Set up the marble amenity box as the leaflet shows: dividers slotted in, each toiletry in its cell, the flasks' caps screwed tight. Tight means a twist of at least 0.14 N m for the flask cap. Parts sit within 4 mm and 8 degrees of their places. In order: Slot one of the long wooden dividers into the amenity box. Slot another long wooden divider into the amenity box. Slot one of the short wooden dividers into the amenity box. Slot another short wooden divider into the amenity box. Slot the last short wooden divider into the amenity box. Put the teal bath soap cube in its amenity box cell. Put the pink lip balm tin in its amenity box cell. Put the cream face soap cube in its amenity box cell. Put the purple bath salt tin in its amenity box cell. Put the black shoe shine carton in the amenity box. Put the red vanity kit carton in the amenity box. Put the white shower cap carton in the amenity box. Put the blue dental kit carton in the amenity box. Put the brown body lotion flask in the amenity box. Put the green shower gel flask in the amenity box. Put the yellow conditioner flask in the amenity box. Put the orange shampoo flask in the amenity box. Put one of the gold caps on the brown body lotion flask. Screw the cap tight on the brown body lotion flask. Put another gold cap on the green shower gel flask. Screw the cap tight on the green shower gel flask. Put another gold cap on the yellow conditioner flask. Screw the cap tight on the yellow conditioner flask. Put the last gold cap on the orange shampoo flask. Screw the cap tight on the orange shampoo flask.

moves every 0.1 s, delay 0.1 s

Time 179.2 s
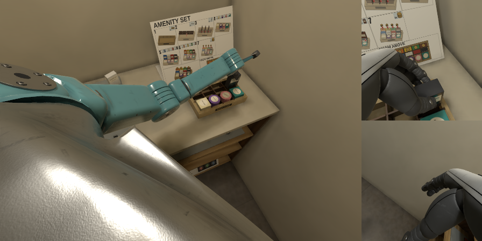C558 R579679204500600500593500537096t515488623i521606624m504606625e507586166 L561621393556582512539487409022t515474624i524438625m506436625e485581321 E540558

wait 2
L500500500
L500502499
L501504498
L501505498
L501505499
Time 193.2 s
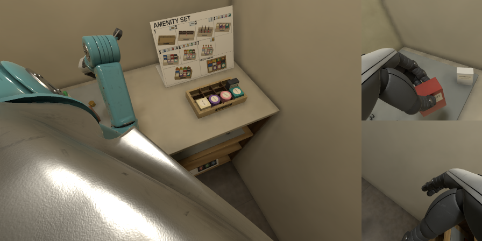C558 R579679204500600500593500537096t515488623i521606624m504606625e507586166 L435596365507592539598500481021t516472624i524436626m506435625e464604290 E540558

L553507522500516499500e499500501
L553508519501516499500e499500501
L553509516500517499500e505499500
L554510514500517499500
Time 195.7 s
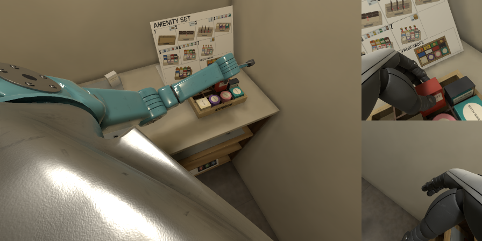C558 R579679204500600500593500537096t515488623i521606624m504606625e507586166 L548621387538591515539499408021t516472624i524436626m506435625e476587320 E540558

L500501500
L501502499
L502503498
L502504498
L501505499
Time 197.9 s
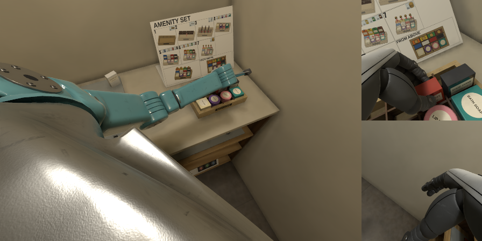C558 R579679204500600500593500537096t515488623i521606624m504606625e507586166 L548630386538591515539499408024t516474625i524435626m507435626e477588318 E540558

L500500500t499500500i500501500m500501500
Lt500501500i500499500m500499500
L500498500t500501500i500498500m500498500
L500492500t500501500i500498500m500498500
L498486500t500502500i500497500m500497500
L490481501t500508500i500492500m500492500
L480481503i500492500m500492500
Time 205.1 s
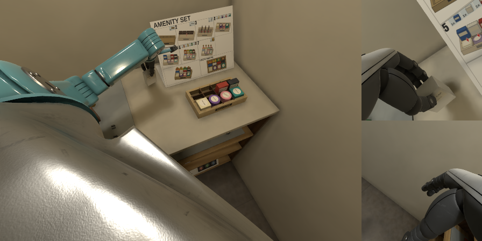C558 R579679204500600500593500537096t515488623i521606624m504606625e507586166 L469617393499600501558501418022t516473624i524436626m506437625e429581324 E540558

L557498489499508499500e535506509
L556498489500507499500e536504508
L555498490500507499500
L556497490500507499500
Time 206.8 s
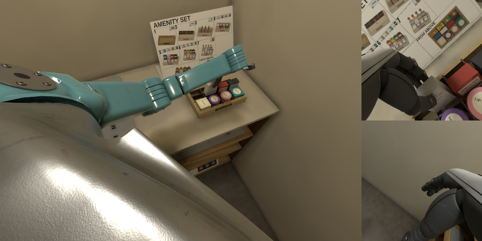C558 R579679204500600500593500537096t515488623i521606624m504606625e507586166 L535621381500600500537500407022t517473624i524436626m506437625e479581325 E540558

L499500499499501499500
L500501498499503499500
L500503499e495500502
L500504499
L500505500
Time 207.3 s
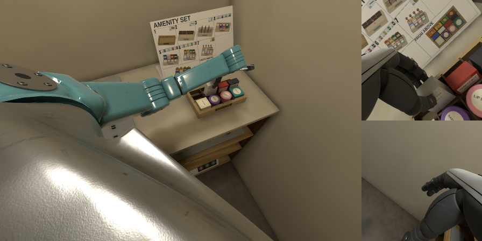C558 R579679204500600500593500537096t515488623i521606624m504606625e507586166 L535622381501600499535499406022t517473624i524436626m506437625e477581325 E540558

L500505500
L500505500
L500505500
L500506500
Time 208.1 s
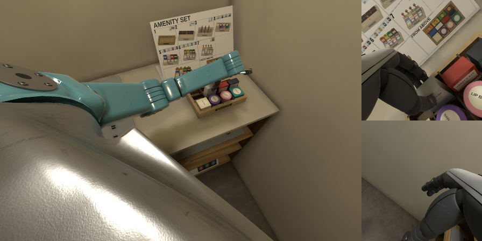C558 R579679204500600500593500537096t515488623i521606624m504606625e507586166 L535627381501600499535499406022t517473624i524436626m506437625e477582324 E540558

L500505500
L500506499
L500505500
L500504500
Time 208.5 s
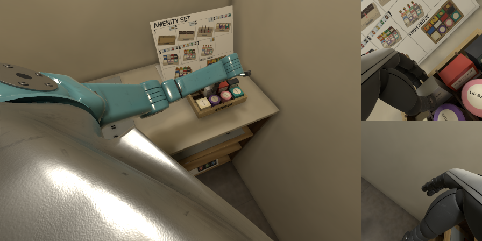C558 R579679204500600500593500537096t515488623i521606624m504606625e507586166 L535629381501600499535499406022t517473624i524436626m506437625e478583324 E540558

L500503500
L500503500
L500501500
hold
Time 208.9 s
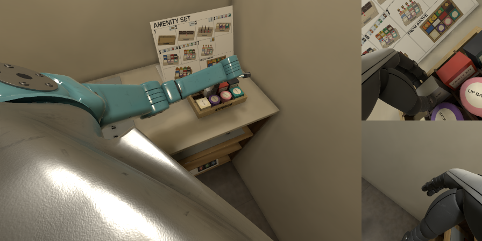C558 R579679204500600500593500537096t515488623i521606624m504606625e507586166 L535630381501600499535499406021t517473624i524436626m506437625e478583323 E540558

hold
Lt501491498i499505499m500503499
L500500500t501500500i500501500m500501500
L500499500t500501500i500499500m500499500
L500498500t500501500i500498500m500498500
L500492500t500501500i500498500m500497500
L498486500t500502500i500497500m500497500
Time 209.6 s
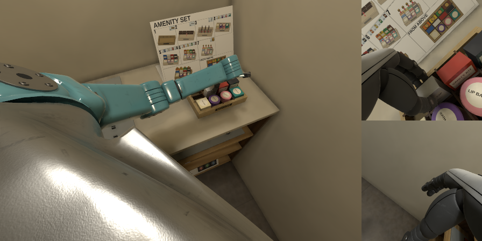C558 R579679204500600500593500537096t515488623i521606624m504606625e507586166 L535629381500600499535499406027t517475624i524434626m506434625e478583324 E540558

L490480500t499508500i500491500m500491500
L479480499t499507500i500491499m500491500
L463485498500497499500t499504500
L450491497500494498500
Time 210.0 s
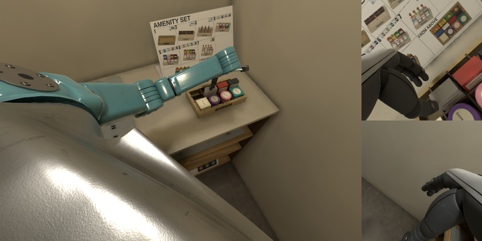C558 R579679204500600500593500537096t515488623i521606624m504606625e507586166 L526621380501600499536499407042t516482624i524425625m506425625e469584325 E540558

L443495497501490496500e449510497
L443497496502486495500e451508494
L445497494503483494500
L448497493504482494500
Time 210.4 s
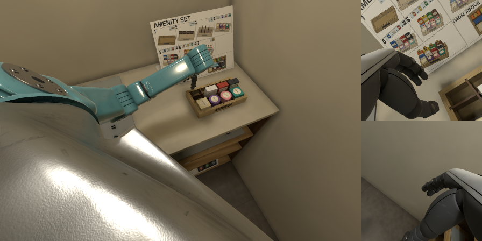C558 R579679204500600500593500537096t515488623i521606624m504606625e507586166 L503619378509600504552498415043t515482624i524424625m506424625e449588322 E540558

L449498492505481494500
L449498490505481495500
L450497488505481495500
L451497487506481495500e465501479
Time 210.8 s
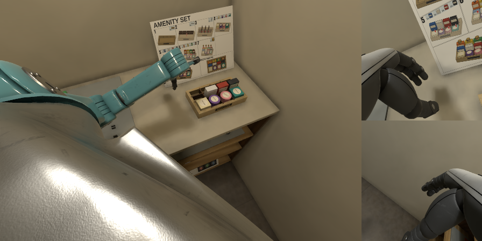C558 R579679204500600500593500537096t515488623i521606624m504606625e507586166 L482618374515598514573499432043t515482624i524424625m506424625e433591314 E540558

L451498485506482496500
L451498484506482497500
L452498482506482497500
L453498482507481497500
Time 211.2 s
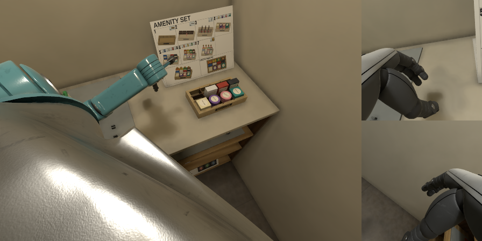C558 R579679204500600500593500537096t515488623i521606624m504606625e507586166 L462617368516595527588499453043t515482624i524424625m506424625e420591302 E540558

L454498481507481497500e476498467
L454497480507482498500e478496466
L454497479508482499500e480496464
L454498479508481499500e484496463
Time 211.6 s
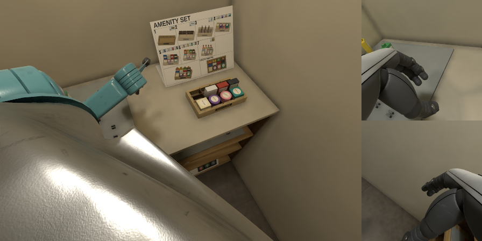C558 R579679204500600500593500537096t515488623i521606624m504606625e507586166 L443615360511591541597499477043t515482624i524424625m506424625e410589287 E540558

L455498479508481500500e488496463
L455498479507482500500e491495464
L455498479508482501500e493495464
L455498479508481501500e495495466
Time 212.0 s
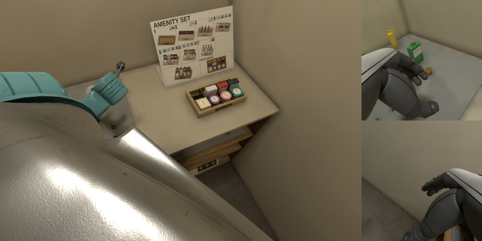C558 R579679204500600500593500537096t515488623i521606624m504606625e507586166 L423614352499585552600499504043t515482624i524424625m506424625e406587271 E540558

L456498480508481502500e498494468
L456498480507482502500e500494470
L456498480507482503500
L455498480508482503500e513504472
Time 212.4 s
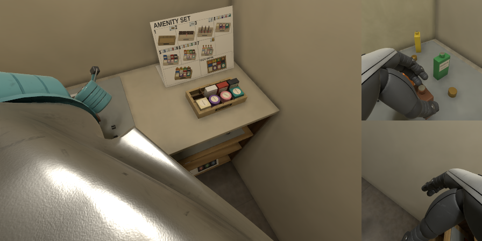C558 R579679204500600500593500537096t515488623i521606624m504606625e507586166 L404613343482579559596500530043t515482624i524424625m506424625e406585259 E540558

L453498479507482503500e514504473
L451498478506484504500e508498477
L450501478505487503500e501491477
L451506479503491502500e499488477
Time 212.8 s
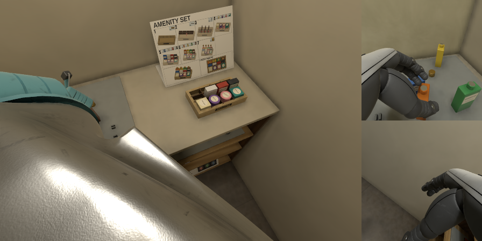C558 R579679204500600500593500537096t515488623i521606624m504606625e507586166 L383612335465572560587500550043t515482624i524424625m506424625e409584248 E540558

L457516481e499488480
L466524485501498501500e501492484
L480524491e503498491
L492519496e503501497
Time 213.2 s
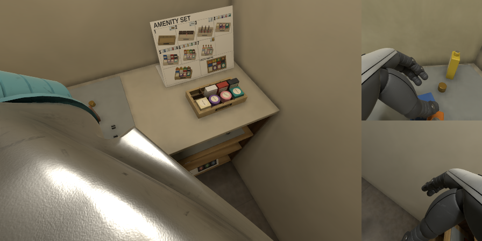C558 R579679204500600500593500537096t515488623i521606624m504606625e507586166 L368620328462571559584500554043t515482624i524424625m506424625e410581242 E540558

L499511500e502502500
hold
Lt496502500
Lt495502500
Lt494502500
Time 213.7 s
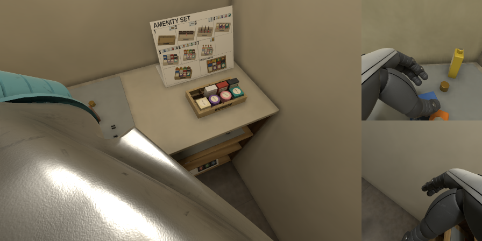C558 R579679204500600500593500537096t515488623i521606624m504606625e507586166 L368622328462570560584499554042t519481624i524424625m506424625e410581241 E540558

L501506501t496496500i500504500m500505500
L501511500498500500500
L501518500i500504500m500505500
L500524499t493498500i500504500m500505500
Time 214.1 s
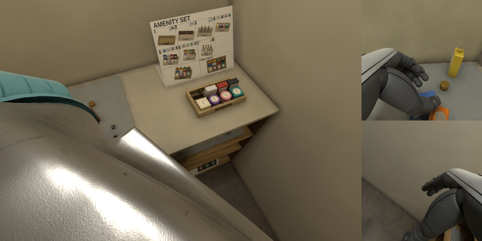C558 R579679204500600500593500537096t515488623i521606624m504606625e507586167 L368624328461570560584500554030t526474623i524428625m506429625e410582242 E540558

L501527499t489500501i500504500m500505500
L502527499t484502502i500504500m501505500
L503524500t480503503i500504500m501505500
Lt477505504i500504500m500499500
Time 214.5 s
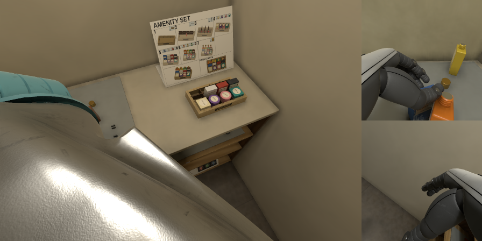C558 R579679204500600500593500537096t515488623i521606624m504606625e507586167 L367628328461568561584500554015t540464620i524433625m507434626e412584242 E540558

Lt475505504i500504500
Lt475504504i500504500
Li500504500
L503516499495500498500t475505505i500504501
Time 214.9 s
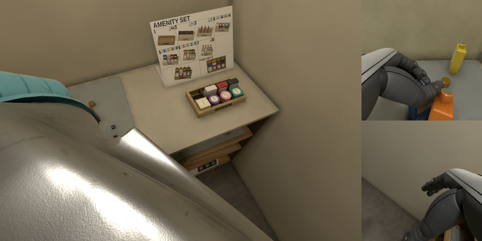C558 R579679204500600500593500537096t515488623i521606624m504606625e507586167 L367628328461568561584500554011t541461620i524438625m506432626e412584242 E540558

Lt475505505i500505500
Lt474504505i500506500
Lt474502504i499507499
Lt474502504i499507500
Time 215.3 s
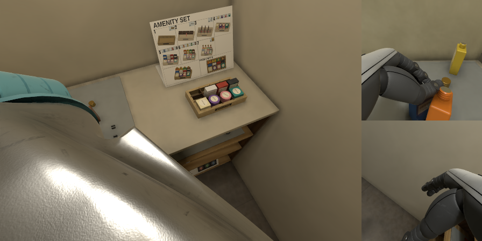C558 R579679204500600500593500537096t515488623i521606624m504606625e507586167 L367628328460569561584500555007t541459621i525442626m506432626e412584243 E540558

Lt474501503i499507499
Lt474500504
hold
Lt474500503i499504499
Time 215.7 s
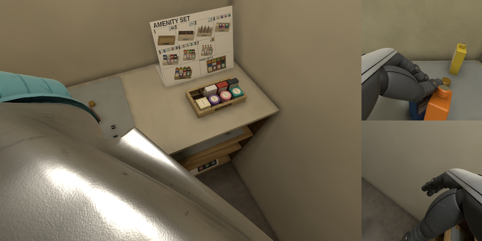C558 R579679204500600500593500537096t515488623i521606624m504606625e507586167 L367628328460569561584500555003t541456622i525446626m506431626e412584243 E540558

Lt475501502i499505499m500503499
Lt476497500i498507498m500506498
Lt478493498i497510496m500509497
Lt479493498i497510496m500509497
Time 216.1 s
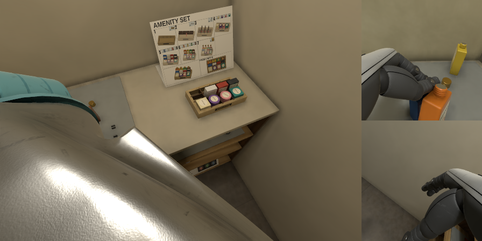C558 R579679204500600500593500537096t515488623i521606624m504606625e507586167 L367629328460569560584501554000t532453621i525449626m506436624e412584243 E540558

Lt485499500i497505498m500502500
Lt484505501i498502499m500497501
Lt485505501i498502500
L502512499t493507501i498500500e498499502
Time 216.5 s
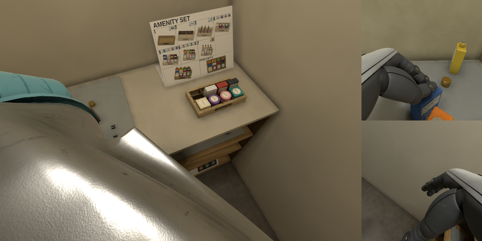C558 R579679204500600500593500537096t515488623i521606624m504606625e507586167 L367629328460569560584502554001t527457622i525447626m506435624e412584243 E540558

L501509499t492509501i499493501e497498501
L499505498t492514501i499491500m500500501e497498500
L499501498t492514501i500487500e497498499
L498497498t491513502i500485500e497497499
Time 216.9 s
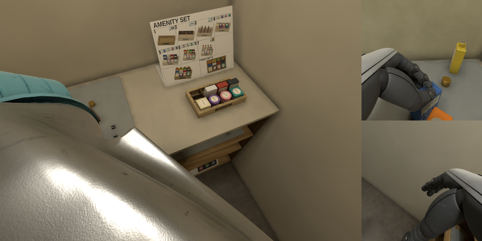C558 R579679204500600500593500537096t515488623i521606624m504606625e507586166 L367628327461570559584501554013t522466622i524441626m506434625e411583242 E540558

L498492499t490510502i500489500e496496499
L499487499t490507502i500498500e495494498
L499482500t493504501i500502500
L499479501t501498500
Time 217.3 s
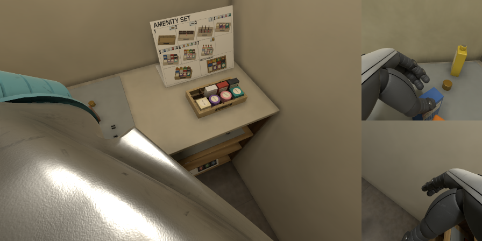C558 R579679204500600500593500537096t515488623i521606624m504606625e507586166 L367623327462571559584500554028t511477625i524433626m506434625e410581241 E540558

L499478501t503496500
L500483501t504496500i500501500
L500491501
hold
